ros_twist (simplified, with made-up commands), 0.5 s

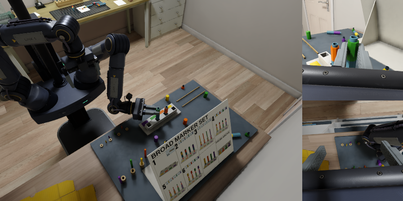R 371 70 1187, 0 0 -100, 0 100 0, 110. L 583 303 972, 72 69 0, 69 -72 0, 19. Base. Camera 963 -65 1726, -47 40 -78, 63 77 2

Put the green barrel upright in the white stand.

right_twist: {linear: {x: 0.000, y: 0.000, z: 0.000}, angular: {x: 0.00, y: 0.00, z: 0.00}}
right_gripper: {position: 0.110}
left_twist: {linear: {x: -0.001, y: -0.002, z: -0.011}, angular: {x: 0.00, y: 0.00, z: 0.00}}
left_gripper: {position: 0.017}
cmd_vel: {linear: {x: 0.000, y: 0.000}, angular: {z: 0.000}}
